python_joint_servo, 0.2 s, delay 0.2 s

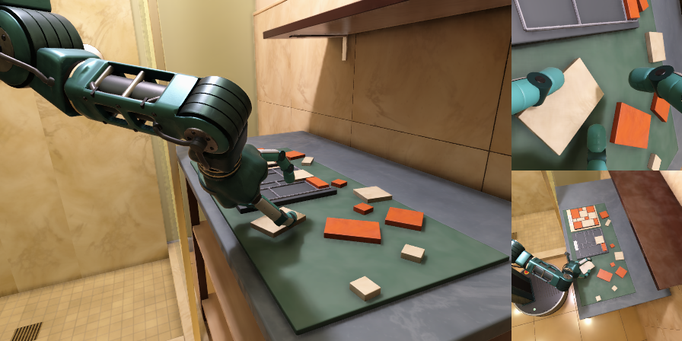R joints 49 15 65 39 -101 -21, 465 -175 56, 76 22 -61, 53 -75 39, 62, tips 0 -40 153, 34 20 153, -34 20 153. Torso joints 812. Base. Camera 212 -599 271, 43 85 -31, 89 -46 -5
arm.servo_j([0.850, 0.262, 1.126, 0.678, -1.767, -0.362])
arm.gripper.move(0.062)
arm.move_thumb(0.000, -0.040, 0.153)
arm.move_index(0.034, 0.020, 0.153)
arm.move_middle(-0.034, 0.020, 0.153)
torso.move(0.812)
base.move(0.000, 0.000, 0.000)

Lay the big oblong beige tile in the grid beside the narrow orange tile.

arm.servo_j([0.853, 0.279, 1.041, 0.672, -1.707, -0.416])
